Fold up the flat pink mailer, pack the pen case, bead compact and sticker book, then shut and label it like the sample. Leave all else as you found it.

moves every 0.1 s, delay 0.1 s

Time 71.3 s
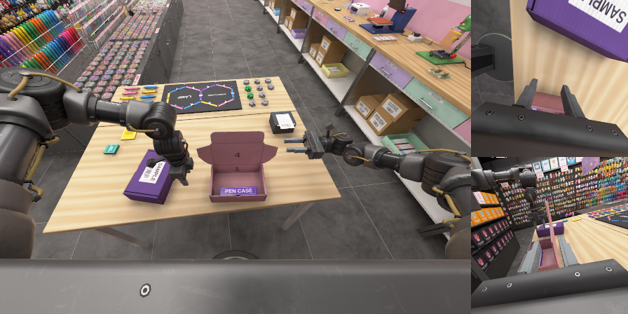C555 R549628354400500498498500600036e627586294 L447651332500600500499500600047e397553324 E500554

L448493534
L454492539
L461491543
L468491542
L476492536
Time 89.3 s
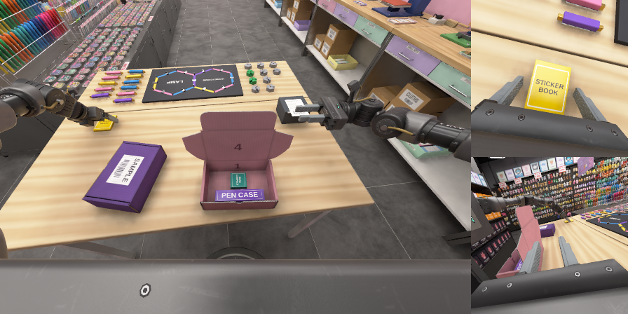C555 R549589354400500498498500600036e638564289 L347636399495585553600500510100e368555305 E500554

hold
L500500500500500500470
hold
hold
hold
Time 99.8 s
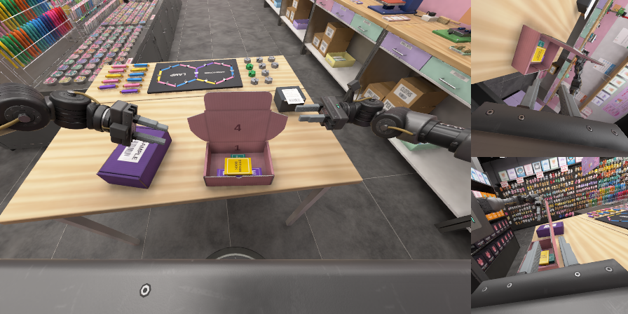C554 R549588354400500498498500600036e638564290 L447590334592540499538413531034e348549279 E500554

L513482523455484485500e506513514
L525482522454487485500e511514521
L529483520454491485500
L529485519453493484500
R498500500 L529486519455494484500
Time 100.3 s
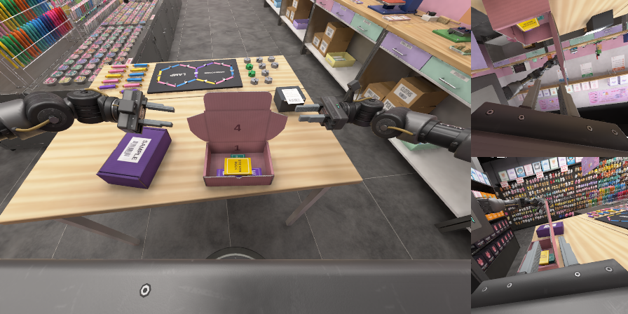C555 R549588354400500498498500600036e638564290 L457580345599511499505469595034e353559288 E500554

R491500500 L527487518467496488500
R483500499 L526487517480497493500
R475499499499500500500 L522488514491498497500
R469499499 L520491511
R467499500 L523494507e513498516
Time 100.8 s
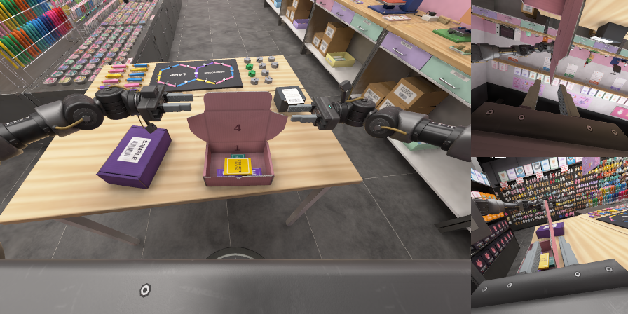C555 R539588354400500498498501600036e635565293 L470574353600500501499503600034e361566297 E500554

R467500499499500500500 L528498503e514497517
R473500500 L527500501e513500514
R480500499499501500492 L521500500500500500492
R489499500 L511500499
R496500499 L503500499500500500492
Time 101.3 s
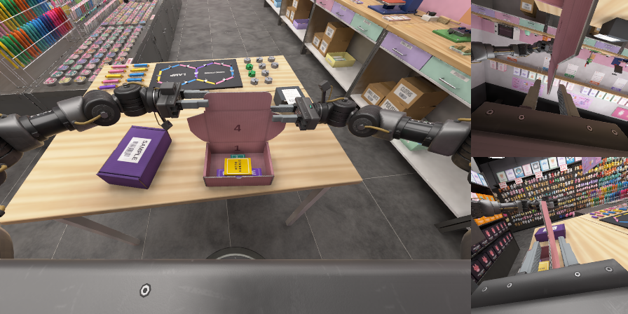C555 R527589354400500499499503600036e631566298 L481574354600500501499503600027e367566302 E500554

R499499500500500500492 L500499499500500500492
R500500500500500500492
R501500500500500500492 L500500500501500500492
R501500500500500500492
R500500500500500500494 L500500500500500500496
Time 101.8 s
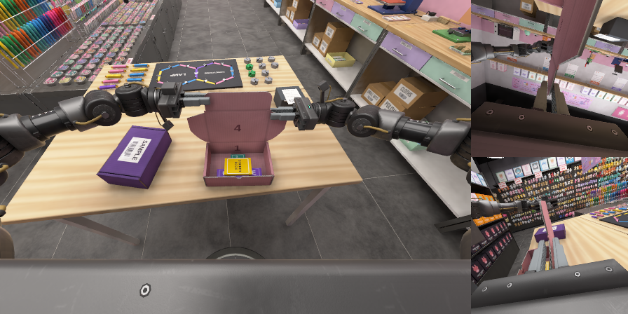C555 R527589354400500499499503600012e630566298 L481574354600500501499502600010e367566303 E500554

R500500500500500500495
R500500500500500500497 L500500500500500500497
R500499500500500500497
hold
hold
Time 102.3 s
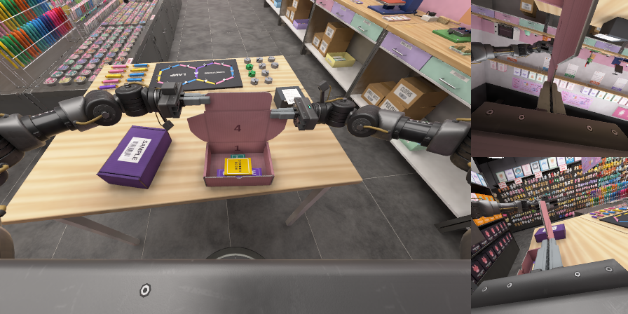C555 R527589354400500499499503600003e630566298 L481574354600499501499502600002e367566303 E500554

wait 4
R500499499
hold
hold
hold
L500500497507500501500
L500500494516500501500
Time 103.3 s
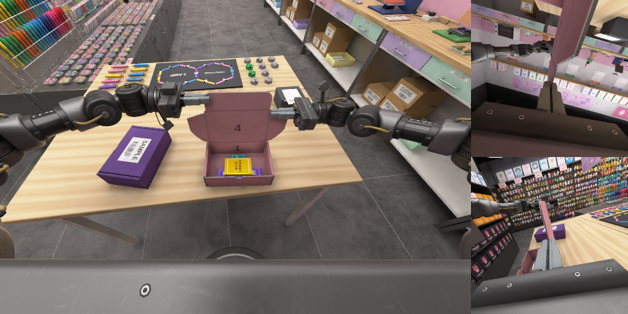C555 R527589354400500499499503600003e631566298 L481574353600499501499499600002e367566303 E500554

L500501490527500501500
L500503487536500501500
L500506486543499502500
L500509486547499502500e495494496
L500512487551500502500
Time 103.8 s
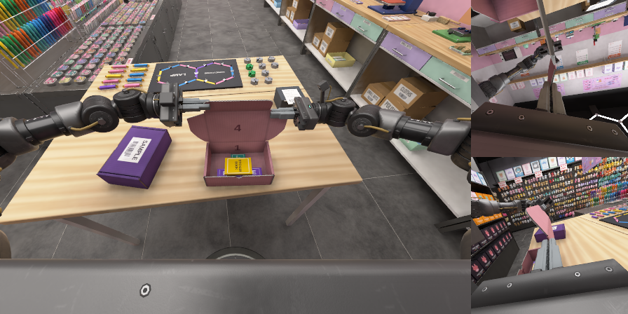C555 R527588354400500499499502600003e631566298 L481576348600499501499447585002e365565301 E500554

L500515488554500502500
L500518492554500502500
L500519495554499502500
L500519499554499502500e502501502
L500519502555499502500e504500504
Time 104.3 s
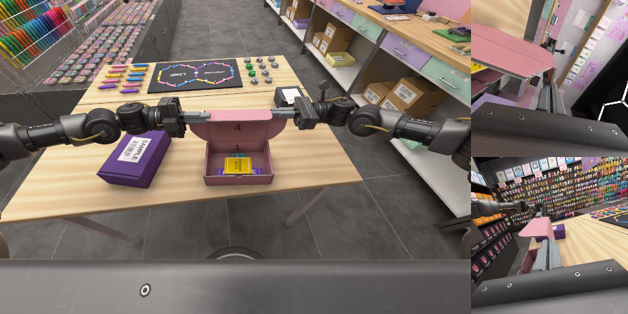C555 R527588354400500499499502600003e631566298 L481585343600500501500400498002e364565300 E500554

L500518505553499501500e506501506
L500516508551499501500
L500512509545499501500
L500509509539499501500
L500506508530499500500
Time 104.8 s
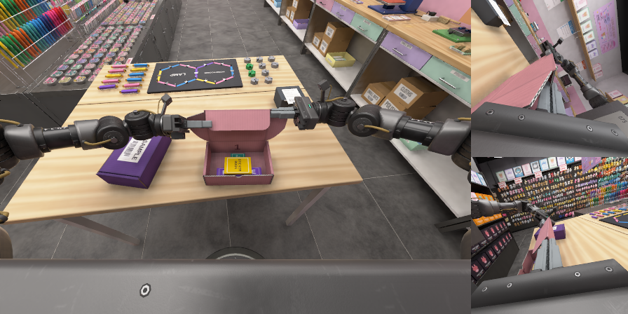C555 R527588354400500499499502600003e631566298 L481592347600500501501434425002e367566303 E500554

L500504506522500500500
L500501503512500500500
L500499500504499500524
L500497495
L500495491501500499540
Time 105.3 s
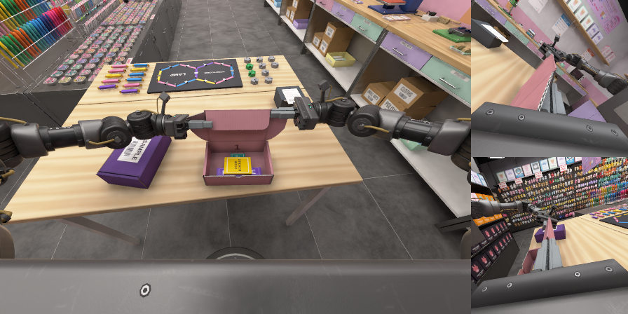C555 R527588354400500499499502600003e631566298 L481593348600500501501450413005e368566304 E500554

R500499500 L501493488501500499540
L501494487500500500540
L500493486500500500540
L497493487500500500534e492491494
L482495491502501500500
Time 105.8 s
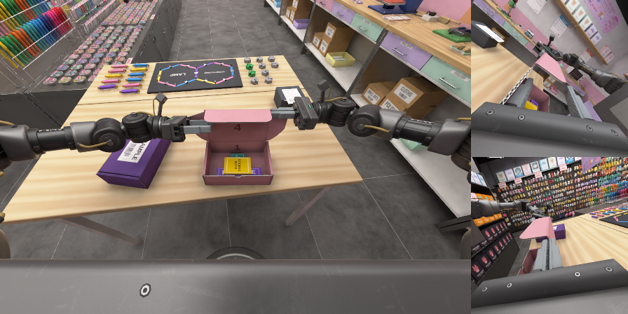C555 R527588354400500499499503600003e631566298 L481590341600500502501451413077e365564301 E500554

R500499500500500500527 L465498496505500500516
L450500498511500501500
R499499499500500500540 L446500501517500501510
R498500500501500500531 L451499515520501500500
R497501503501500500537 L466498531521501500506
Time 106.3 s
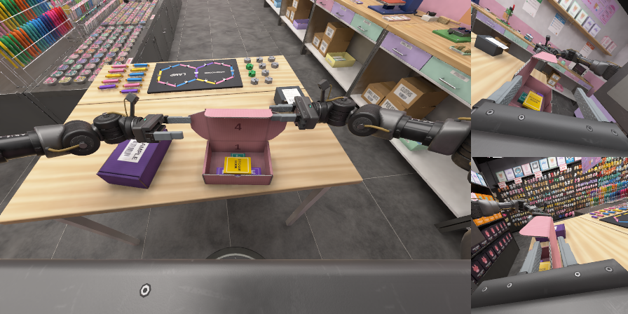C554 R527588354400500499499503600041e631566299 L461589341600500502502468405103e356561291 E500554

R496501506 L494498541521500501500
R495501506501500500528 L522498540520500501500
R495500505 L544498525515500500500e530501536
R495500505501500500526 L551499510508500500500
R496499504 L548499502
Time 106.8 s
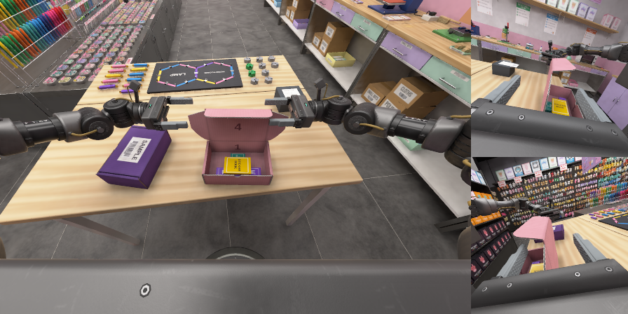C555 R524588356400500499499501600097e628566300 L466588357600500501501499400109e363561299 E500554

R496500503501500500500 L538500500
L522500500
hold
hold
hold
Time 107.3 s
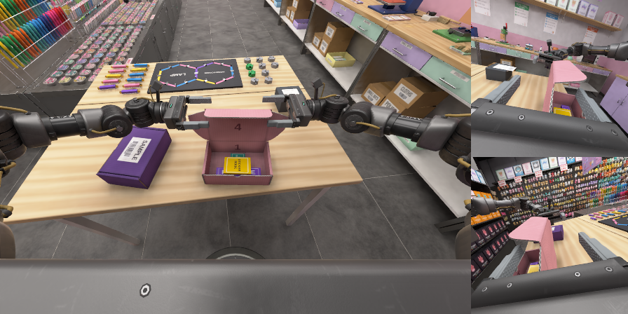C555 R523588358400500499499500600110e627566302 L479588357600500501501500400109e371562307 E500554

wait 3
R500500500
hold
hold
R497500496500502500500 L506500499500502500500
R494500492500504500500 L512500497500504500500
R494500490 L512500494
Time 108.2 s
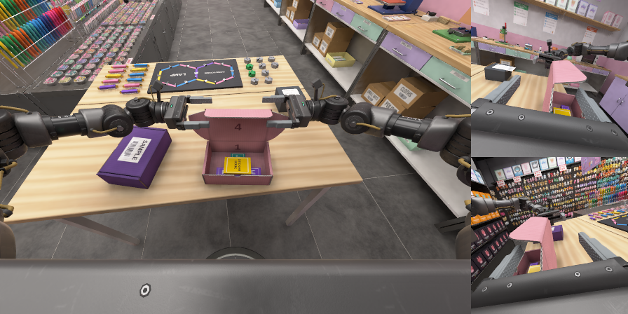C555 R522588356400500502502500600110e628566301 L481588357600500498498500400109e373562309 E500554

R496500490 L508500492
R495500489 L505500489
R494500487 L506500487
R492500485 L507500485
R491500484 L509500483
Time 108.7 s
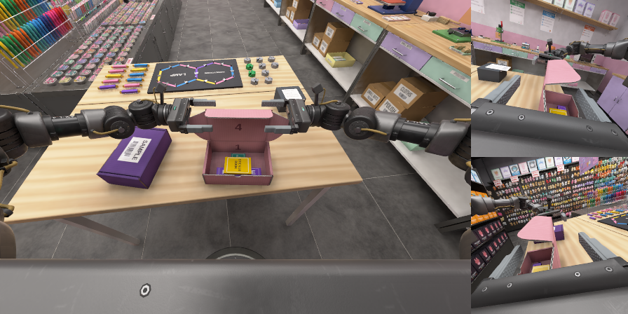C555 R521589351400501503503500600110e630566299 L483588352600500498498500400109e371562308 E500554

R488500483 L512500483
R486500485 L514500485
R485501488 L515501487
R484501490 L516501489
R484501492 L517501492e508501507
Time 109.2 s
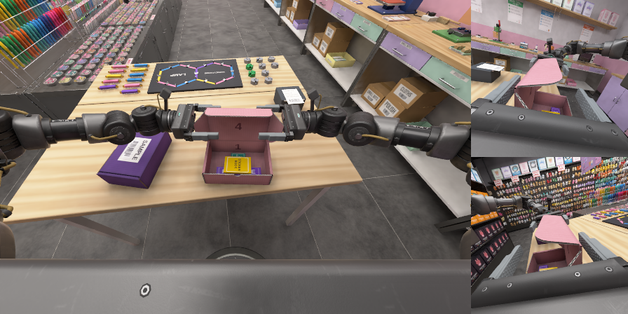C554 R514588344400501503503500600110e630567299 L489588344600500498498500400109e372562308 E500554

R483501494e492501508 L517500494e510500508
R483500496e491501509 L516500495e511500508
R484500497e491501508 L516499497e509500508
R488499498 L513500497e508502506
R492500497501500501500 L508500497502500500500
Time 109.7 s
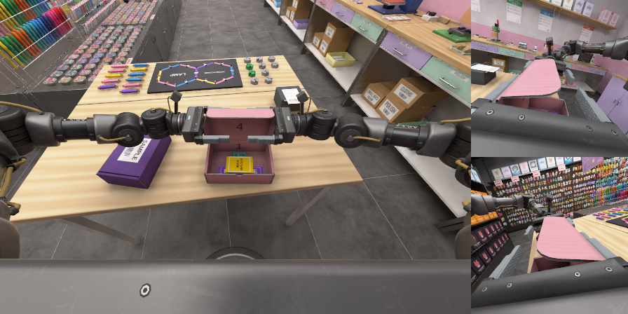C555 R507588342400500503503500600110e626567302 L496588342600500498498500400110e376562311 E500554

R496504491508500500500 L504504490508500500500
R496509482515499500500 L503508482515501500500
R497512478519499500500 L503512477519501499500
R497514477519498500500 L503513477519501499500
R497514479516498500500 L503514479516502500500
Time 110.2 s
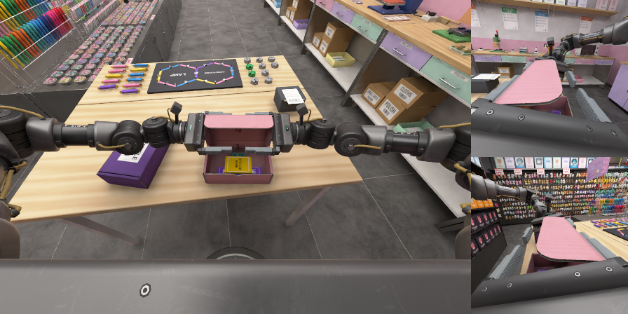C554 R506592335400500504504479598110e628569301 L497592336600500499499521402110e375563310 E500554

R497514480513498500500 L503514480513502500500
R497514479507498500500 L503514479507502500500
R496513479 L503513478
R496513479496498500500e500507498 L503513479497502500500
R496513481492498500500e499506499 L503512481493502499500
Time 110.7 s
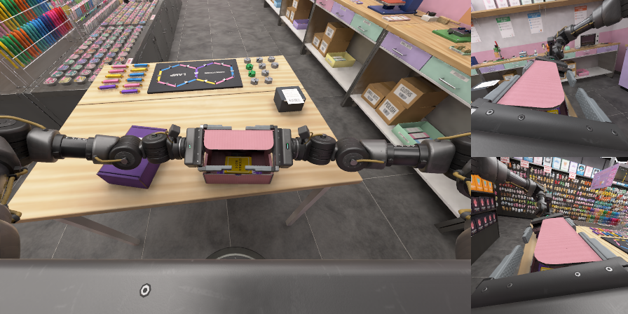C554 R506598326400500504504463593110e629573298 L496598326600500499499537407110e373567308 E500554

R496512483489498500500 L503512484489502500500
R496511486487498500489 L503511486487502500489
R497509490487498500500 L503509490487502501500e502504501
R497507494488498500500 L503507493488502500500e504502503
R496504496 L504503496492502500500
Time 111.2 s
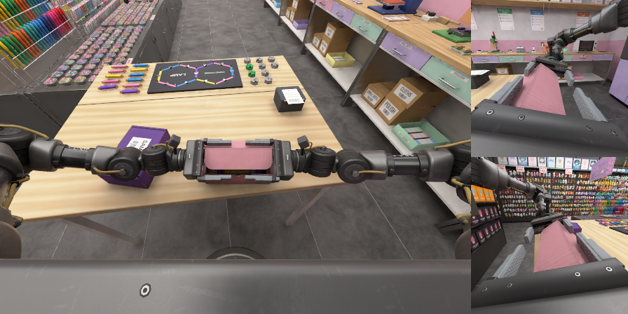C554 R506602319400500504504479598100e630576295 L496602319600500499499521402099e372572306 E500554

R496502497496498500500
hold
R497501499
hold
hold
R511501499 L498503499496501505500
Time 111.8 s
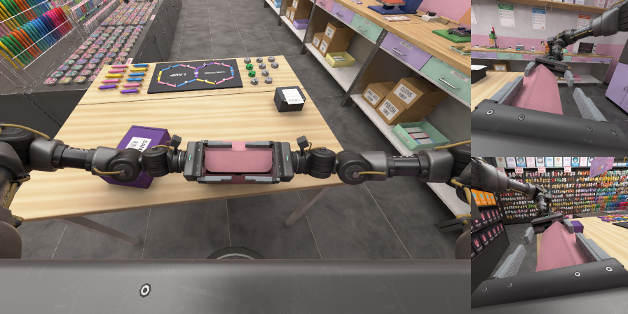C554 R506603318400500504504483598100e631576295 L496603319600500499499517401099e372571306 E500554

R527501499 L494505499493500510491
R545497500 L490505501491499514500
R554494499e531479466 L489504504491499515461
R558493499 L491503511495499513500
R555495502 L495503515500500510466
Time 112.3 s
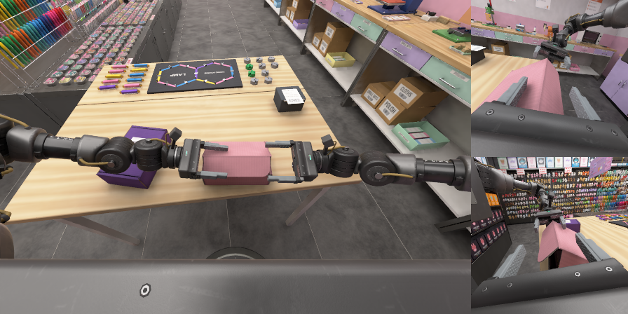C554 R524602318400500503503484599099e640571285 L492605320598519499498505400077e369563306 E500554

R540498511 L498504514510500506500
R523501522499500501500 L499505509518500502485
R514503532494504504500 L499505506522499500500
R515503540487510507493 L499505505521500500496
R518503544478518513500 L500503504515500500500e500503500
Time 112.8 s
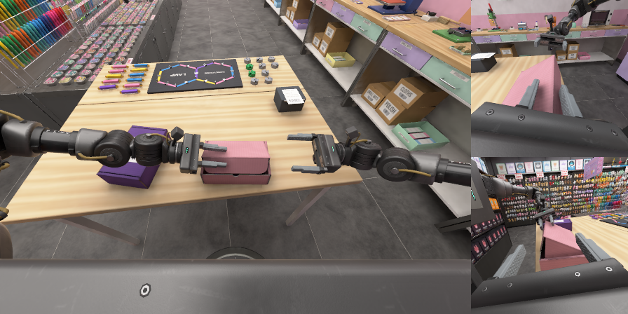C555 R541602327400497507507490599099e646568276 L492606325597525505498529404039e370560307 E500554

R521504547471525518479 L501502502510500500500e501501501
R521505548468528521500 L501502500506500500500
R521504549467529521484e495523495 L500503499505500500500
R521504550466530522500e495517499 L499506498505499500500
R521504550465530522484 L499509497506499500503
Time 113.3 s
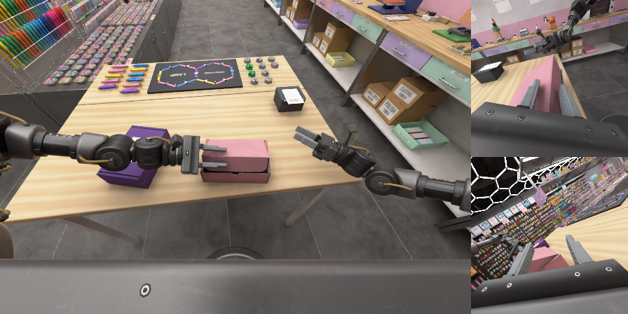C555 R552603351418482554541546579062e644580273 L492608325597523509498543410038e370561307 E500554

R521504550465530522500 L500511496507500500500
R522504549466530521484 L500511496505500500513
R521506549465529521500 L500511493497500500500
R520507549465529521492 L500509492489500500512
R517508546467528519500e486484531 L500508491485500500500
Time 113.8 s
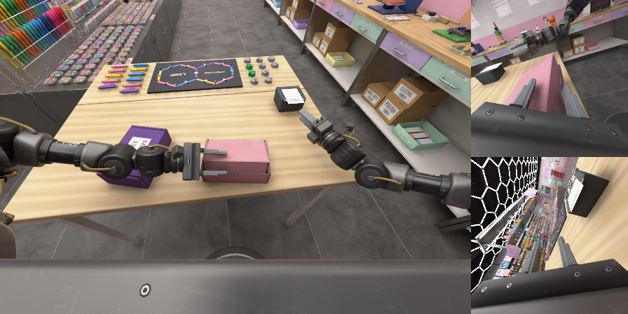C554 R564606379464508593534594505026e639582280 L492613322597523509498544410064e370566306 E500554

R514510542470526517500e484479534 L499507492484500500505
R513512541475522515500e481481534 L499507491484500500500
R511516538481517512500e479489530 L500507493483500501500
R508518532487511507500 L500507495482500501500
R503518523494505503500 L500506497483500500500
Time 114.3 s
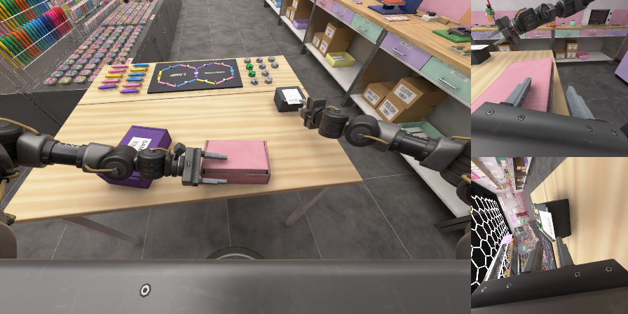C555 R570614399491539592505592461026e630576296 L492616319597525503498517401070e371566306 E500554

R500514514 L500507498485500500500
L500506498489501500503
L500504499493500500500
R500500499 L500503500
hold
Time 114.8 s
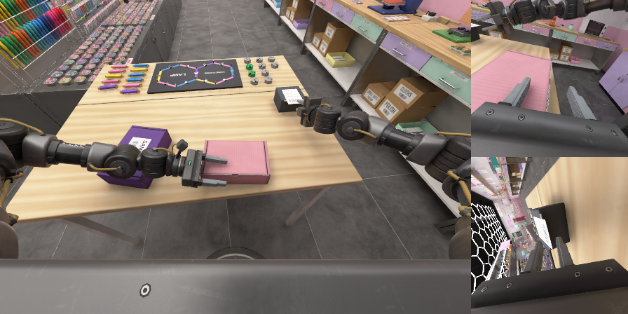C554 R570617403491540591504592460026e627578298 L492619318597525498498500400073e371568307 E500554

hold
L501501500
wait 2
R500501502 L500500500
R500502512500499500500 L500494500
R499504521500499500494 L499488501500500501492e499487502
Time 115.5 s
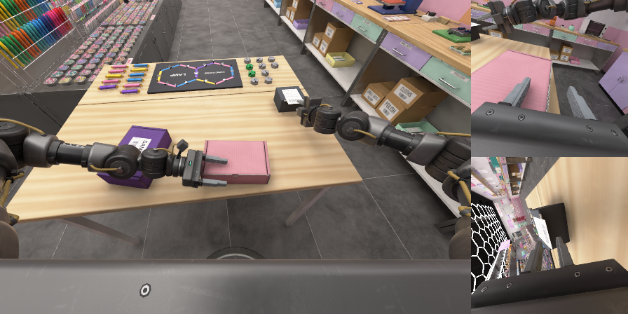C555 R570617403491540591504592460026e627578298 L492619318597525498498500400073e372568307 E500554

R499501523 L498483503500501503500
R499499518500500500492 L497484505500501506500
R500497510500500500492 L493485510500500507500
L489486516500500507492
R500499500500500500495 L485488522501500507500
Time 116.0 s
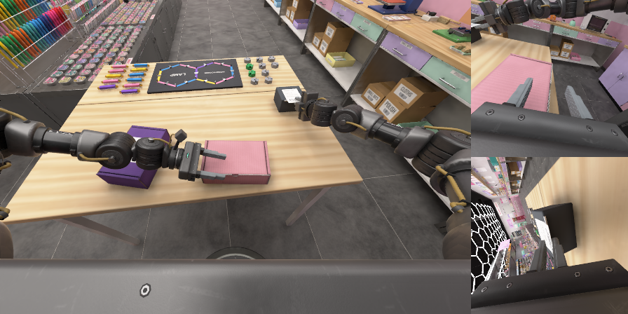C555 R570618412490540591504591460012e622578302 L490612320595532498498500400065e371558307 E500554

L483490525501501508492
R500500500500500500497 L483493525500501508500
R500500500 L484495524500500507492
L487498519500500507500
L490499515500500507492
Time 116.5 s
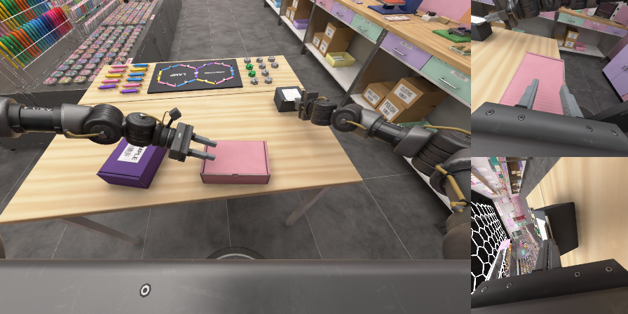C555 R570617412490540591504592460000e622578303 L481607334589545498497500400041e370545307 E500554

L495500508500500505500
L498500503500500502497
hold
hold
R500501497
